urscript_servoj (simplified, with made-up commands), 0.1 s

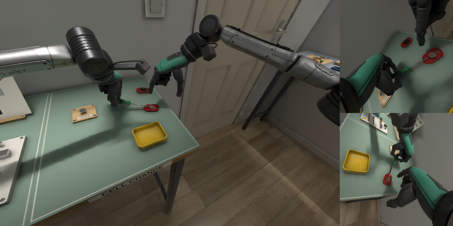R joints 108 46 -83 87 115 -67 -38, 587 -113 926, 1 4 -100, 25 97 4, 56, tips 15 0 125, 15 98 126, 6 44 74, -10 40 66, -21 39 60. L joints 112 33 -91 101 -118 79 -118, 595 52 895, 0 9 -100, -99 12 1, 2, tips 18 -33 107, 19 -57 108, 7 -44 68, -10 -41 61, -20 -38 55. Torso joints 143. Base. Head -14 27. Camera 204 -22 1185, 71 -21 -67, -23 -97 6
right: servoj([1.8875, 0.8113, -1.4509, 1.5136, 2.0002, -1.1675, -0.6627])
right: rq_move(107)
right: set_thumb([0.015, 0.000, 0.125])
right: set_index([0.015, 0.098, 0.126])
right: set_middle([0.006, 0.044, 0.074])
right: set_ring([-0.010, 0.040, 0.066])
right: set_little([-0.021, 0.039, 0.060])
left: servoj([1.9569, 0.5718, -1.5873, 1.7626, -2.0644, 1.3731, -2.0515])
left: rq_move(249)
left: set_thumb([0.018, -0.033, 0.107])
left: set_index([0.019, -0.057, 0.108])
left: set_middle([0.007, -0.044, 0.068])
left: set_ring([-0.010, -0.041, 0.061])
left: set_little([-0.020, -0.038, 0.055])
set_torso([0.143])
set_base([0.000, 0.000, 0.0000])
set_head([-0.2402, 0.4789])

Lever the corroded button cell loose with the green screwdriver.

right: servoj([1.8984, 0.8335, -1.4748, 1.5755, 1.9305, -1.0994, -0.5002])
right: rq_move(141)
right: set_thumb([0.015, 0.010, 0.115])
right: set_index([0.015, 0.087, 0.121])
left: rq_move(255)
left: set_thumb([0.019, -0.042, 0.102])
left: set_index([0.020, -0.048, 0.103])
left: set_middle([0.007, -0.044, 0.069])
left: set_ring([-0.010, -0.042, 0.061])
set_base([0.000, 0.000, 0.0003])
